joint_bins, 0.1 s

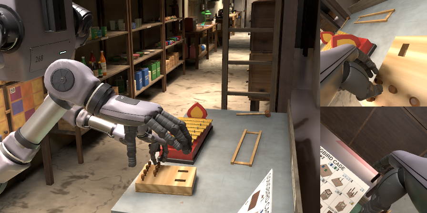R joints 11 27 132 23 -80 11, 522 -326 439, 36 1 -93, 92 14 36, 96, tips 15 -12 123, 26 105 124, 5 106 125, -16 106 122, -40 102 103. L joints -27 5 102 -32 -62 76, 277 386 73, 0 0 -100, -49 -87 0, 24, tips 15 -27 124, 22 -66 126, 5 -66 125, -11 -40 66, -27 -37 60. Torso joints 638. Base. Camera 734 -947 728, -30 91 -29, 95 31 -3

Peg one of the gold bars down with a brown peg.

128 128 128 128 128 128 255 128 128 128 128 128 128 128 128 128 128 128 128 128 128 128 128 128 126 127 129 129 65 128 128 128 128 128 128 128 128 128 128 128 128 128 128 128 128 128 128 128
